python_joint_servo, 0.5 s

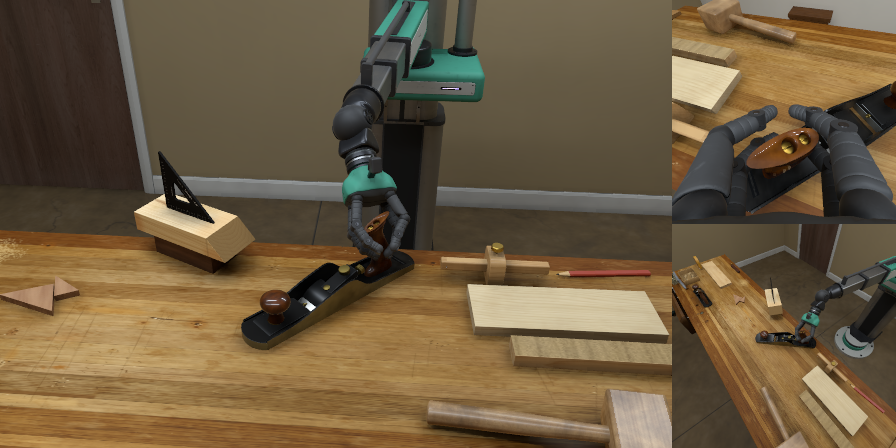R joints 9 135 143 32 -45 48, 985 -50 76, 75 27 -60, 33 -94 0, 12, tips 18 -14 146, 18 13 146, -18 10 145, -18 -13 146. Torso joints 774. Camera 1891 -57 685, -85 -7 -53, -8 100 0
arm.servo_j([0.153, 0.135, 0.143, 0.562, -0.788, 0.839])
arm.gripper.move(0.012)
arm.move_thumb(0.018, -0.014, 0.146)
arm.move_index(0.018, 0.013, 0.146)
arm.move_middle(-0.018, 0.010, 0.145)
arm.move_ring(-0.018, -0.013, 0.146)
torso.move(0.774)

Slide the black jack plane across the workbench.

arm.servo_j([0.152, 0.134, 0.142, 0.562, -0.790, 0.844])
arm.gripper.move(0.056)
arm.move_thumb(0.018, -0.039, 0.146)
arm.move_index(0.018, 0.039, 0.146)
arm.move_middle(-0.018, 0.045, 0.146)
arm.move_ring(-0.018, -0.039, 0.146)
